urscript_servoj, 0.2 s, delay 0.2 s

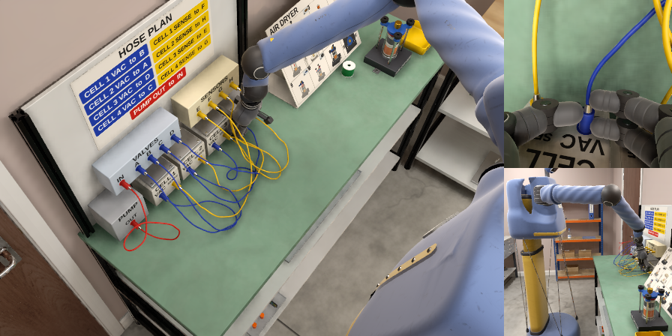R joints 89 35 -120 92 -54 -17 46, 855 -256 28, 27 -7 -96, -15 98 -12, 5, tips 0 -16 158, 15 10 160, -15 14 159. Torso joints 878. Base. Camera 115 464 1319, 39 -40 -83, -72 -70 0
servoj([1.5574, 0.6074, -2.1023, 1.6003, -0.9409, -0.3003, 0.8059])
rq_move(246)
set_thumb([0.000, -0.016, 0.158])
set_index([0.015, 0.010, 0.160])
set_middle([-0.015, 0.014, 0.159])
set_torso([0.878])
set_base([0.000, 0.000, 0.0000])

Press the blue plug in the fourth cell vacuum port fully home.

servoj([1.5588, 0.6029, -2.1070, 1.5949, -0.9395, -0.2981, 0.8080])
rq_move(244)
set_thumb([0.000, -0.018, 0.158])
set_index([0.015, 0.016, 0.159])
set_middle([-0.015, 0.016, 0.159])
set_base([0.000, 0.000, 0.0004])
